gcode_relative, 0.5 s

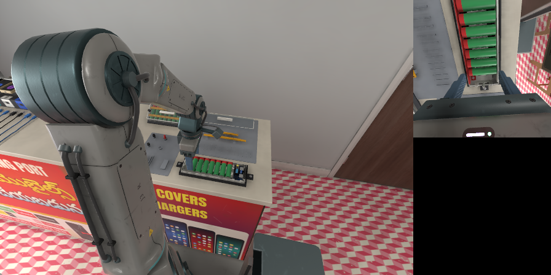R 93 -385 46, 0 0 -100, 0 100 0, 69. Base. Head -77 42. Camera -58 68 583, 16 -72 -68, -98 -22 0

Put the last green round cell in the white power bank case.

G91 G1 X104.9 Y13.6 Z13.6 A0.1 B0.1 C5.6 S79.9
